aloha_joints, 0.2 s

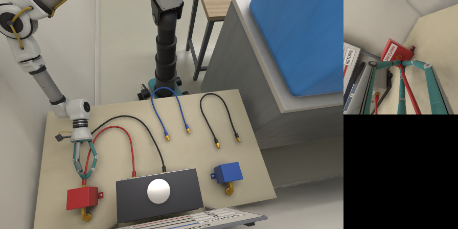R joints 19 77 -78 76 -71 -46 -11, 534 -622 914, 93 -27 -25, -24 7 -97, 5, tips 0 -6 198, 5 9 198, -5 9 199. Torso joints 506. Base. Camera 731 -354 1716, -35 21 -91, 42 90 5
[0.328, 1.335, -1.354, 1.335, -1.247, -0.800, -0.196, 0.03, 0.000, -0.006, 0.198, 0.005, 0.009, 0.198, -0.005, 0.009, 0.199, 0.506, 0.000, 0.000, 0.000]

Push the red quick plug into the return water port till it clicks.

[0.317, 1.341, -1.352, 1.351, -1.243, -0.826, -0.199, 0.00, 0.000, 0.000, 0.196, -0.005, -0.002, 0.195, 0.003, -0.002, 0.195, 0.506, 0.000, 0.000, 0.001]
